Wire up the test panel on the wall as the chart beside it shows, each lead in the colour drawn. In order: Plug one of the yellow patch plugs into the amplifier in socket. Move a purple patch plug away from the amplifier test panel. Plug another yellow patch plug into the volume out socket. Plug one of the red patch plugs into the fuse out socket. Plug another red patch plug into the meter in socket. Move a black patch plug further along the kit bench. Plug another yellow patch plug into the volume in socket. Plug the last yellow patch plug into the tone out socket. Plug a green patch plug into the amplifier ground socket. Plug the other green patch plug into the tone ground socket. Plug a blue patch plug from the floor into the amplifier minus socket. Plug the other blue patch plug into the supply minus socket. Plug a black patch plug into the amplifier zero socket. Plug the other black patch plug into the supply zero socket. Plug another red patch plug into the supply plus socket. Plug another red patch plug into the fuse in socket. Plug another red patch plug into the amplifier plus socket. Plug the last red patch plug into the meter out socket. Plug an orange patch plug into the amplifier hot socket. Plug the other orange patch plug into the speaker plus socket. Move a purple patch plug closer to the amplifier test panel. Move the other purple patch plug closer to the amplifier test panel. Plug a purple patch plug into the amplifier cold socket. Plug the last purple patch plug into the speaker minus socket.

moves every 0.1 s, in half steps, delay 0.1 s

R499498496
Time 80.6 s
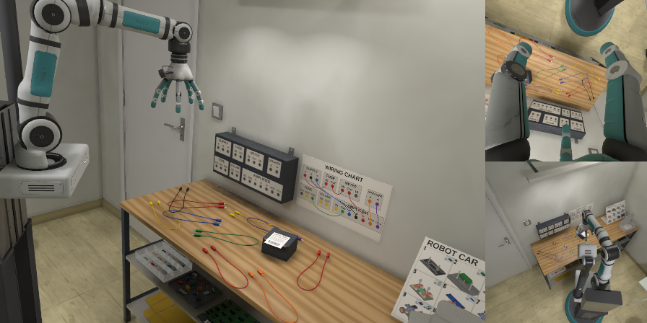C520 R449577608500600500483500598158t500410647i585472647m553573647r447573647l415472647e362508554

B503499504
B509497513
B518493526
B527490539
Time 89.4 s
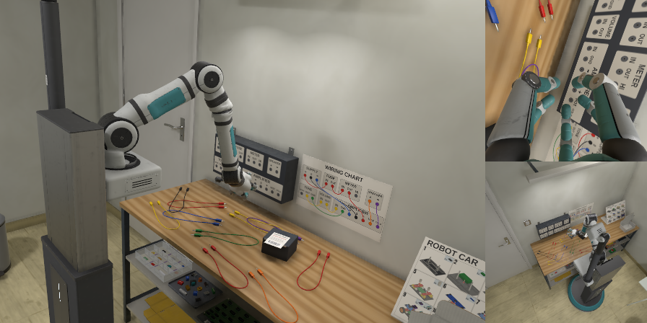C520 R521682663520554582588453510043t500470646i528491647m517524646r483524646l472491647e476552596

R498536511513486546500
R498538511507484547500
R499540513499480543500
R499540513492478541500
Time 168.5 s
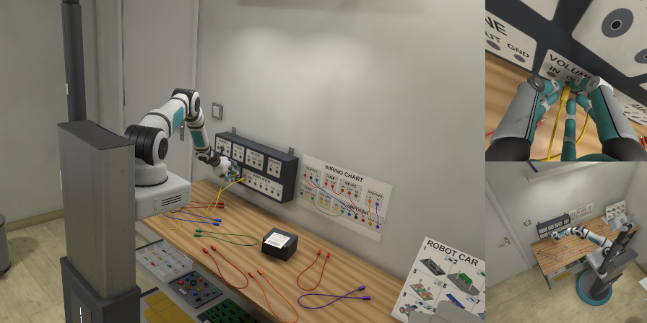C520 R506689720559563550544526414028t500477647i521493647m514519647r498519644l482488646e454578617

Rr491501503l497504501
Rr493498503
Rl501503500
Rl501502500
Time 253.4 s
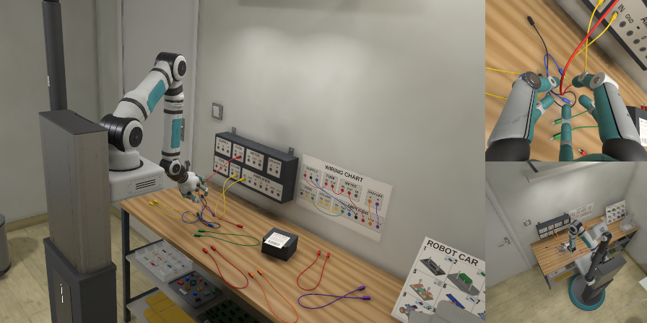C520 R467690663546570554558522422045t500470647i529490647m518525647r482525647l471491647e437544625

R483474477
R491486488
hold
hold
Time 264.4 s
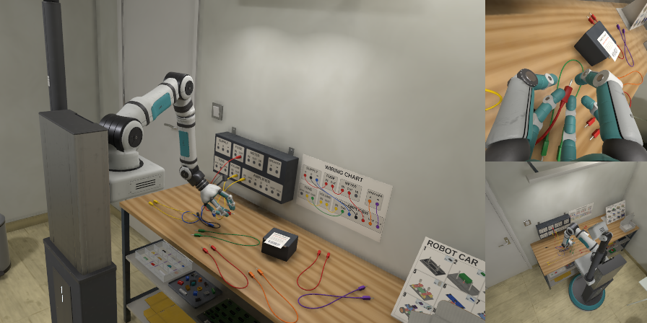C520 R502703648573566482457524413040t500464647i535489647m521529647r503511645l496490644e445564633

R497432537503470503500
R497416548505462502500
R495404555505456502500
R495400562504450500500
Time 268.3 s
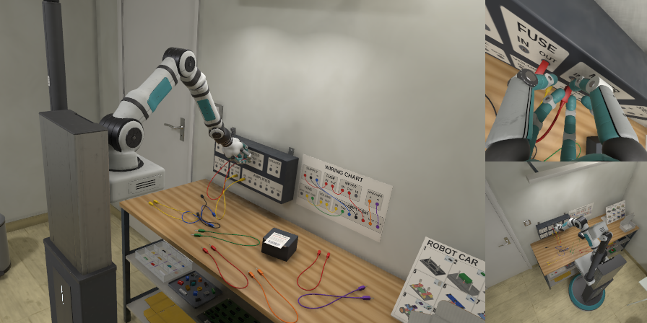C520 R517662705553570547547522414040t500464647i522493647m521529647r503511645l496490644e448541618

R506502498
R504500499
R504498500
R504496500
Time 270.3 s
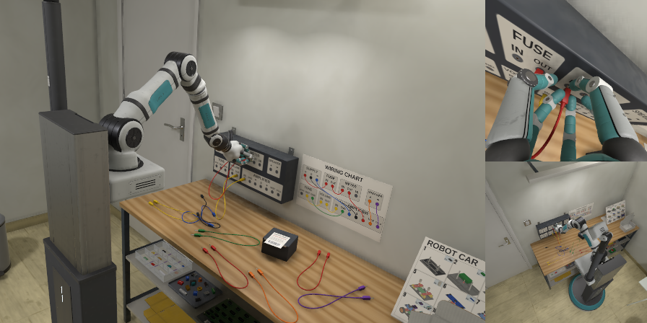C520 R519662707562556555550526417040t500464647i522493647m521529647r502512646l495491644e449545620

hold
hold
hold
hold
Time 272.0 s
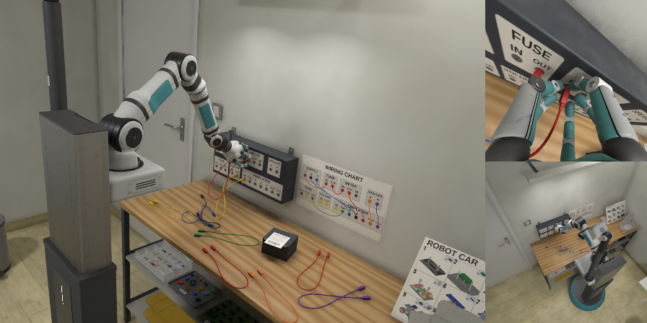C520 R519662708562556555550526417030t500478647i521493647m513518647r490521646l480489646e449545620

Rl499503501
R498500494505498496500r499499500
R495502491510498488500r499499500
R494504489518498480500
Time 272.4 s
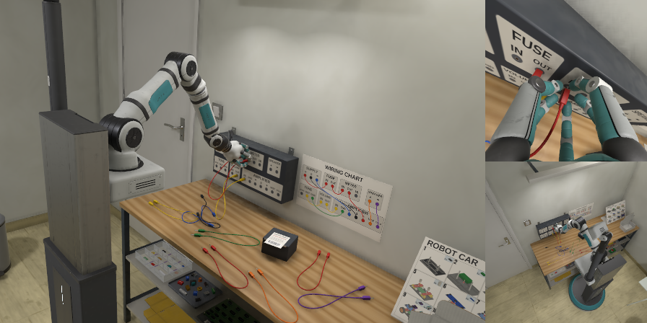C520 R519662707563553557551527418029t500478647i521493647m513518647r487519647l479493647e449546621

R495506491522496474500
R495506493524494472500
R495506493522494474500
R496506491520496480500
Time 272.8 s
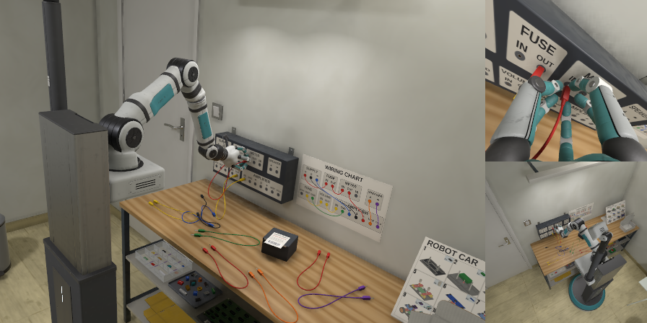C520 R518663706569530566559530425029t500478647i521493647m513518647r487518647l479493647e451554625

R497502493515498484500
R498500494509500490500
R499500496503500497500
hold
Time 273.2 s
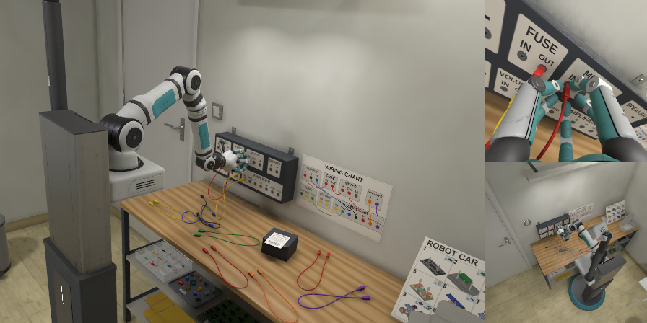C520 R517663705570517569563530429029t500478647i521493647m513518647r487518647l479493647e452559627

hold
Rt500502500i498501500m499498500r501499500l502501500
Rt500506500i495502500m497495500r503496500l506502500
hold
R501496497t500506500i494502500m496495500r503496500l506502500
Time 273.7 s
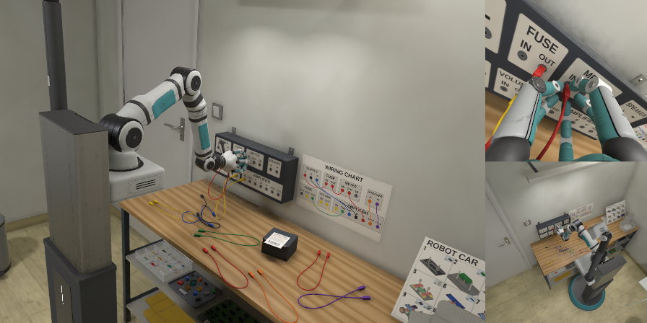C520 R517663706570517569563530429023t500481647i519494647m512516647r488517647l481494647e453559627

Rt500506500i494502500m496495500r503496500l506502500
Rt500506500i494502500m496495500r503496500l506502500
Rt500506499i494502499m496495499r503495499l502501499
Rt500501499i494502499m499499499r501499499
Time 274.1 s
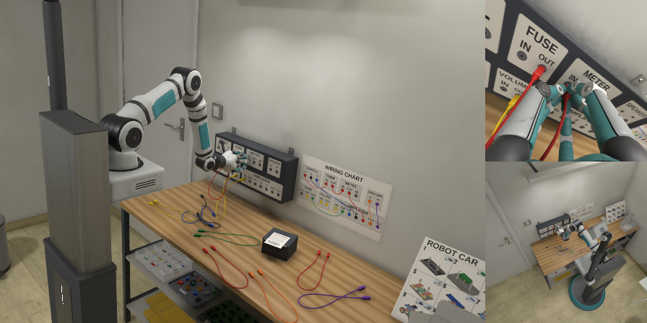C520 R518663706570517569563530429013t500487648i513496648m509511648r491513647l486496648e453559627

Rt500507496i490503495m493491494r506492495l512504494
Rt500519488i476508482m484478481r515479483l528509481
Rt500524484i470509475m481473475r519474476l533510475
Rt500522485
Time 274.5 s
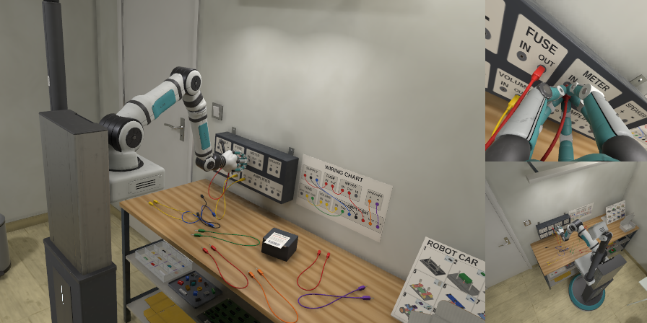C520 R518663706570517569563530429008t500490646i511497647m507510647r492511646l488497647e453559627

Rr518476478l531508476
Rr518477479
Rt500524483i468510472m480471472r520474475l534508472
Rt500527480i465511468m478469468r522472471l537509468
Rt500529477i462512462m477466463r524470466l540510463
Rr524470467
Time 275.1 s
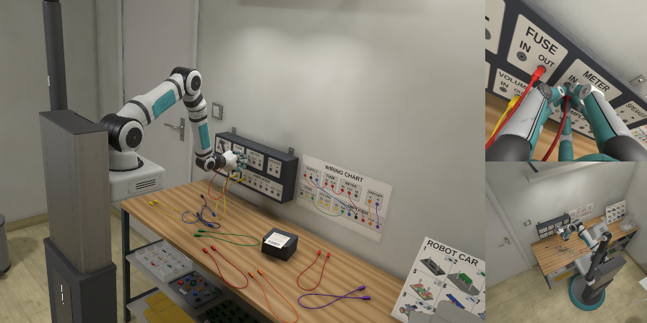C520 R518663706570517569563530429007t500490646i511497647m507510647r492510646l489498647e453559627

Rl539509464
R505498502r524471467
R514498510
R521498516t500526481i465511468m479468468r522474472l536507469
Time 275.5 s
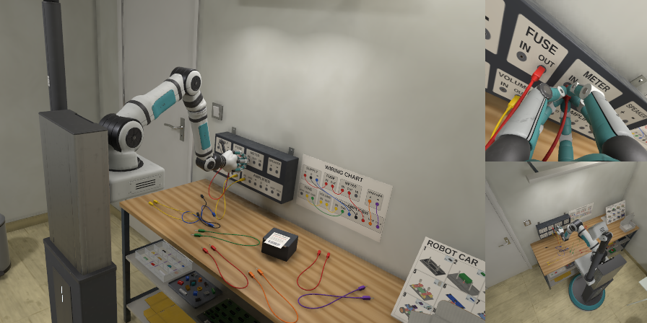C520 R518663706570517569563530429007t500490646i511497646m506510646r492509645l489498646e453560627

R524498519t500528478i462511463m478466463r524472467l539508464
R524498519
R522496518i462512464m477467463r523470466l539511463
Rm477467464
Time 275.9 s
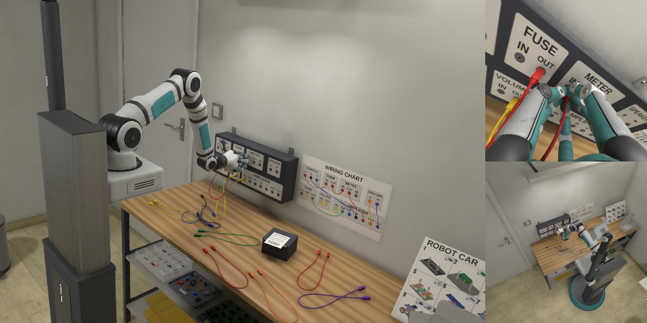C520 R519664707570517569563530429006t500490646i510497646m506510646r492509645l489498646e453561627

hold
hold
R516496509
R510496503
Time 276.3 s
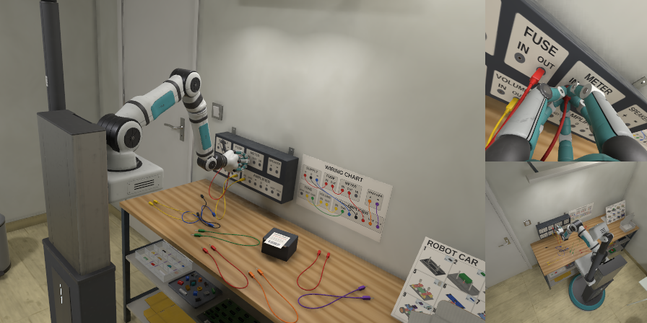C520 R519663708570517569563530429006t500490646i510498646m505511646r491509645l489498646e453561627

R503496497
R499496492
R499496492
hold
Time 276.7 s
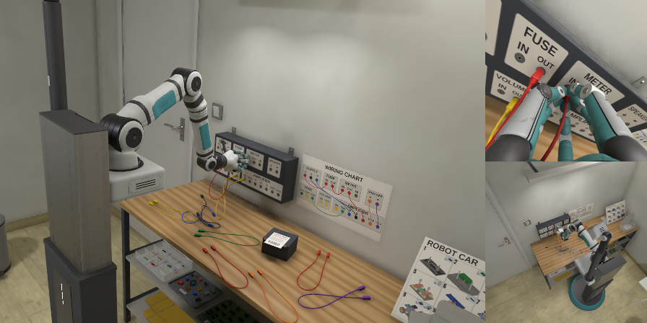C520 R519663707570517569563530429007t500490646i511498646m505511646r491509645l489498646e453560627

hold
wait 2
R500498496t500515490i478506484m487480484r514483485l523506484
R501498497t500501500i499500500m500499500r500499500l501500500
Rt500499500i501500500m500501500r500501500l499500500
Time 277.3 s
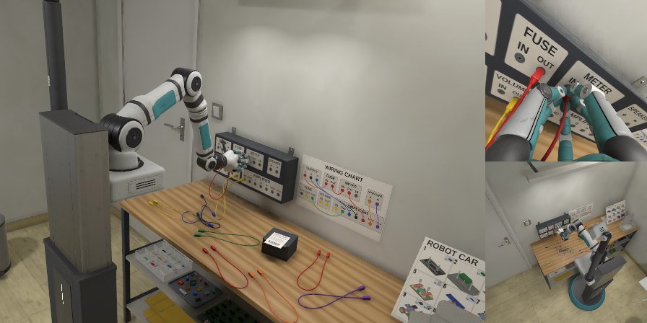C520 R519663707570517569563530429008t500489646i511497646m506511647r491509646l488497647e453560627

R499498496
R485498484t500500499i500500499m500500499r500500499l500500499
R470496466t500500499i500500499m500500499r500500499
R454486451497500503500t500496499i503499499m503503499r498503499l497499499
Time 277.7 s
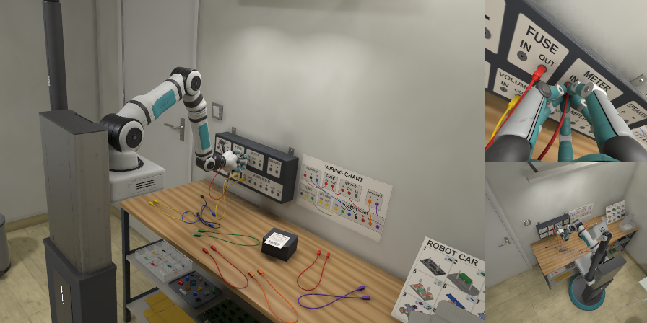C520 R516663704570517569563530429011t500488646i513497646m506512646r490511646l486497647e452558627

R446476443492500507500t500491500i508497500m506506500r496507500l493497500
R444466442486500514500t500488501i511496501m508508501r494510501l490496500
R448460447484500519500t500487501i512495501m508509501r493511501l487495500
R458464458487500516500
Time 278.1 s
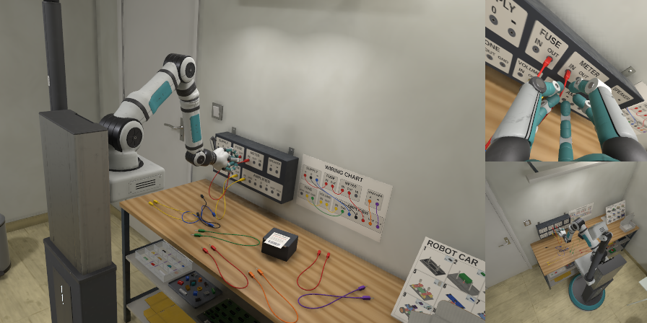C520 R504657692568530567560529426032t500476646i522493646m513520647r485520646l478493647e445542620

R473476469489500511500m504504500r498505500l494498500
R488488485t500498500i503499500r500502500l498499500
R496494495
hold
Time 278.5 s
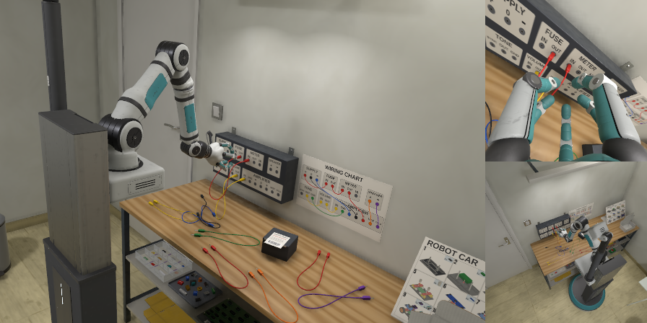C520 R500654688566537565559528424042t500471647i528491647m517523647r483524646l472491647e442536616

hold
hold
hold
hold
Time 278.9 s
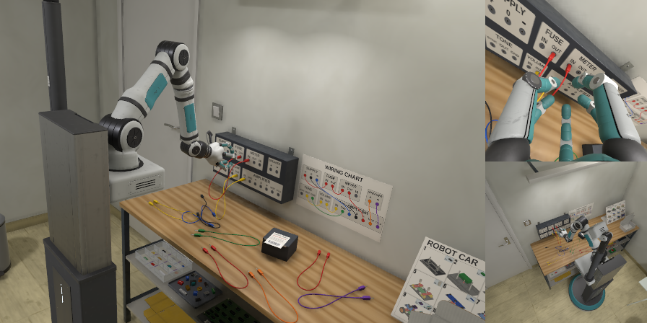C520 R500654688566537565559528424043t500471647i528491647m517524647r483524646l472491647e442536616

hold
hold
R482508503499492503500
R458520514495480504500
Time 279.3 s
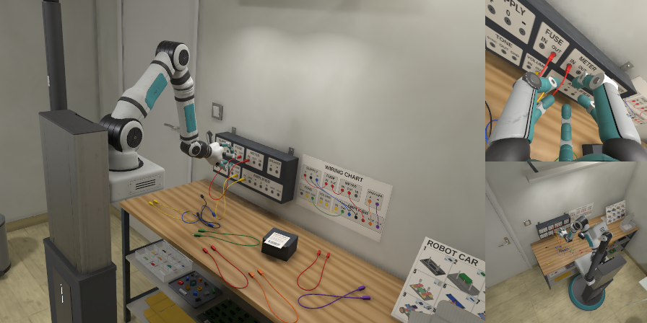C520 R498655689564538567561529426043t500471647i528491647m517524647r483524646l472491647e442536616

R436534524493468505500
R420548532492458507500
R413560541488452509500
R414568550488450507500
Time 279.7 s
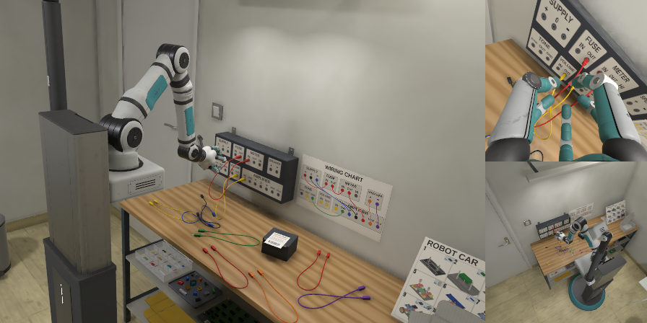C520 R481666697541545579579527444043t500471647i528491647m517524647r483524646l472491647e442540620

R419576556488450507500
R427584562487450505500
R437586565489450504500
R446588567488452502500
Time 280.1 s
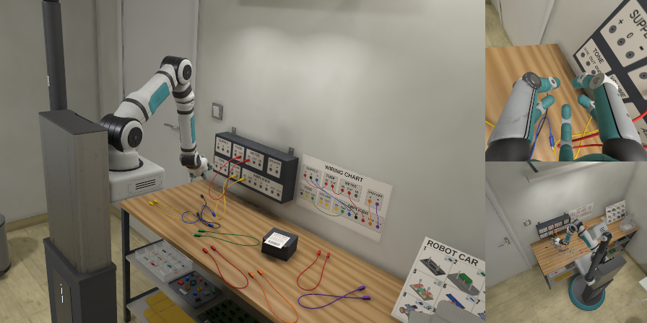C520 R464685711508554584593526474043t500471647i528491647m517524647r483524646l472491647e445554629

R455586566487456501500
R463584565489460500500
R472578562491466499500
R478572555493470498500
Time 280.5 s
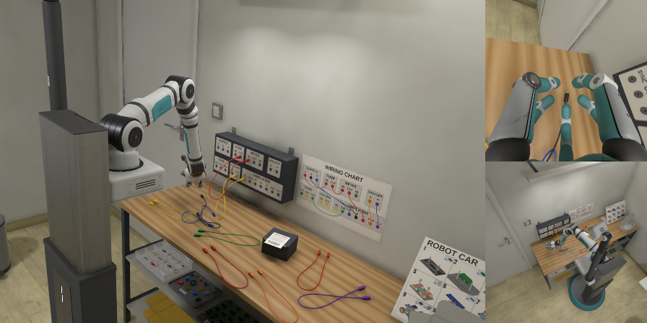C520 R454704726484561578597524501043t500471647i528491647m517524647r483524646l472491647e446574636

R485564544493476498500
R490554531496482500500
R494538519497490499500
R497524510499496498500
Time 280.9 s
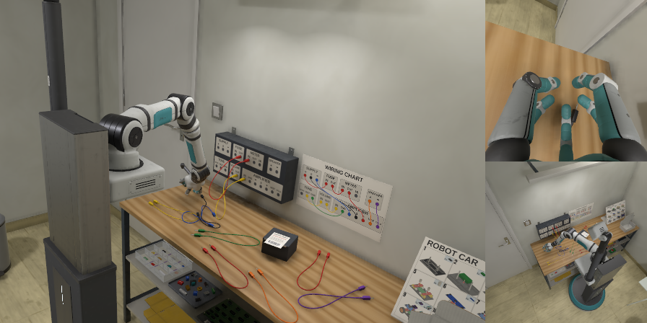C520 R451717733474564572596524514043t500471647i528491647m517524647r483524646l472491647e446589639

R499508503500498500500
R501500497
hold
hold
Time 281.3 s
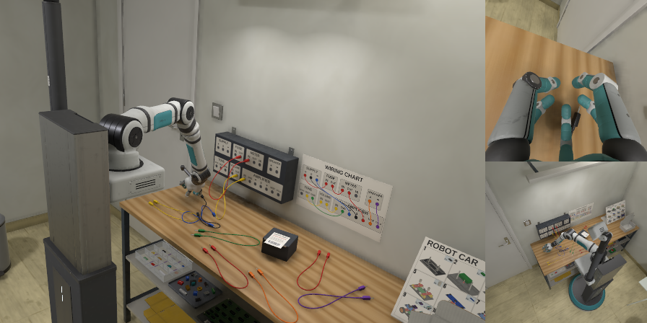C520 R451718734473564572596524515043t500471647i528491647m517524647r483524646l472491647e446591639

R499486498500502496500
R502472499501504491500
R504460500501506485500
R506458498498510477500
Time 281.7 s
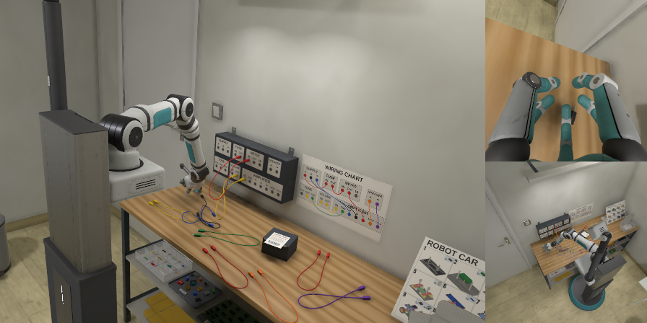C520 R452713734480566573598517512043t500471647i528491647m517524647r483524646l472491647e444585639

R509456495492512469500
R514458491487512464500
R517458487477510466500
R516458485467508470500
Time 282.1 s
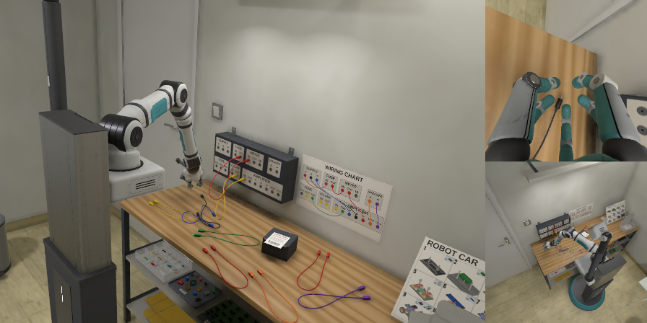C520 R456705733503575566600493503043t500471647i528491647m517524647r483524646l472491647e437571639

R511464489469506480500
R512474491477506490500
R516478492480506493500
R512478493481504494500
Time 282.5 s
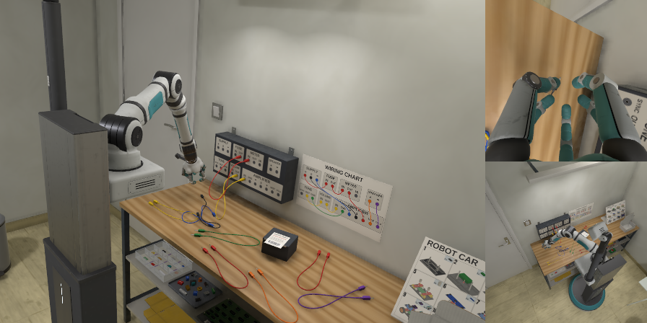C520 R459699731515585550598482501043t500471647i528491647m517524647r483524646l472491647e433565638

R512478491477504496500
R517476487472504500500
R520476486471502509500
R518484485476500522500
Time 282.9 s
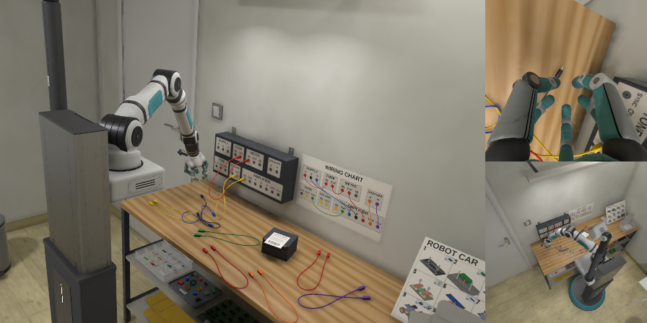C520 R462695728515594531599483503043t500471647i528491647m517524647r483524646l472491647e433564638

R513494489485496529500
R507502495494494530500
R503504497501496525500
R503506497502496516500
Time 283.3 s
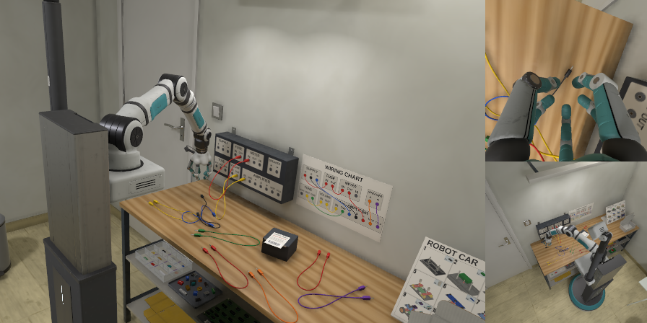C520 R464695727494597525600505506043t500471647i528491647m517524647r483524646l472491647e440569637

R504506499503498507500
R501504497501500504500
hold
hold
